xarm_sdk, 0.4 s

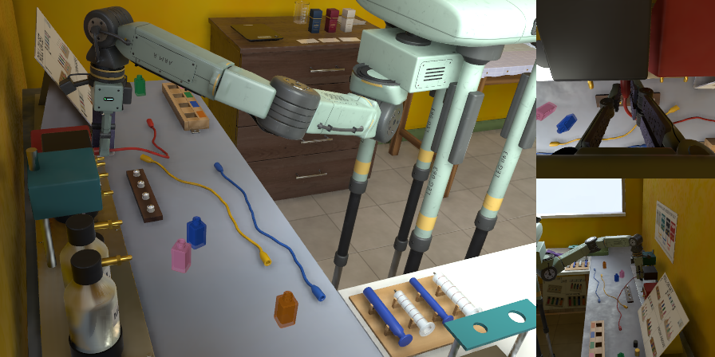R 831 -103 144, 12 0 -99, -10 -99 -1, 14. Base. Camera 985 868 674, -42 -74 -53, -89 44 9
arm.set_servo_cartesian([831.1, -102.9, 143.6, -179.6, -7.0, -5.9])
arm.set_gripper_position(101)
base.move(0.0, 0.0, 0.0)

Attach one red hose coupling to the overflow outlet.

arm.set_servo_cartesian([827.9, -102.8, 142.5, -179.7, -7.7, -5.8])
arm.set_gripper_position(0)
base.move(0.2, 0.0, 0.0)
